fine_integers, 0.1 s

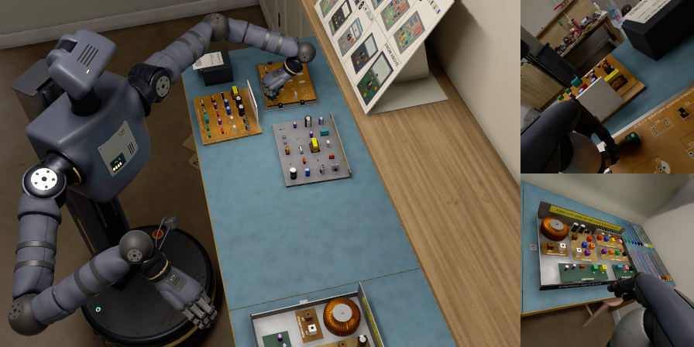R 544 -277 224, 0 0 -100, 100 0 0, 96, tips 15 -12 123, 21 106 124, 4 106 125, -13 107 122, -28 104 102. L 260 613 36, -5 -4 -100, 77 63 -7, 0, tips 16 -38 124, 16 -56 125, 6 -45 63, -10 -43 56, -22 -42 51. Base. Camera 1069 -729 1486, -35 53 -77, 87 50 -6
54410,-27674,22419,-22208,-22215,9,9600,1496,-1203,12307,2111,10564,12424,396,10632,12533,-1254,10668,12163,-2815,10435,10223,26014,61318,3572,-13313,-28130,956,0,1578,-3816,12413,1596,-5639,12545,639,-4521,6278,-999,-4342,5622,-2183,-4162,5090,0,0,0

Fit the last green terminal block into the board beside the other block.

54397,-27694,22423,-22207,-22215,1,9600,1492,-1200,12307,2113,10562,12425,393,10631,12533,-1256,10666,12164,-2816,10434,10224,26026,61322,3213,-13307,-28126,957,55,1944,-6096,11418,2046,-3392,11548,634,-4523,6269,-1010,-4364,5614,-2145,-4163,5082,0,0,0
